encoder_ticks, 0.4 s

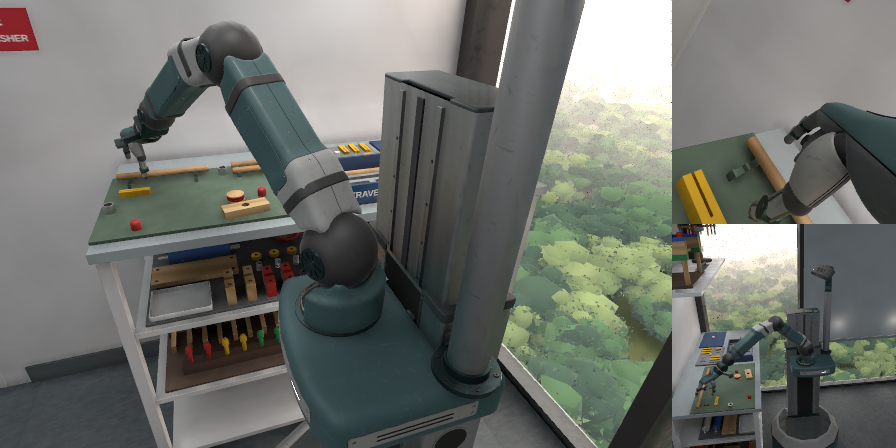R joints 63 38 82 5 0, 409 -646 71, 14 -27 -95, 43 -85 30, 54, tips 15 0 124, 15 94 125, 7 43 74. Torso joints 472. Base. Camera 221 479 460, -27 -83 -49, -95 31 1
2762,2478,2984,2108,2051,54,15,0,124,15,94,125,7,43,74,472,0,0,2048

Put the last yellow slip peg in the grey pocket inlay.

2760,2488,3021,2054,2048,55,15,-1,124,15,95,125,7,43,74,472,0,0,2048
